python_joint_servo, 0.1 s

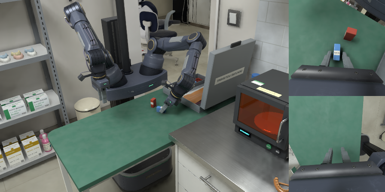R joints 19 8 3 108 -23 59 -95, 379 -354 160, 0 0 -100, -100 -1 0, 27. L joints 4 73 39 71 -28 75 -106, 456 -43 21, -48 -31 -82, -56 83 1, 36. Torso joints 533. Base. Camera 1493 -766 804, -76 44 -48, 53 84 -6
right.servo_j([0.332, 0.148, 0.053, 1.891, -0.399, 1.033, -1.663])
right.gripper.move(0.027)
left.servo_j([0.064, 1.266, 0.676, 1.233, -0.482, 1.304, -1.857])
left.gripper.move(0.036)
torso.move(0.533)
base.move(0.000, 0.000, 0.000)

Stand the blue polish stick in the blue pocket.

left.servo_j([0.063, 1.266, 0.676, 1.233, -0.482, 1.303, -1.855])
left.gripper.move(0.000)
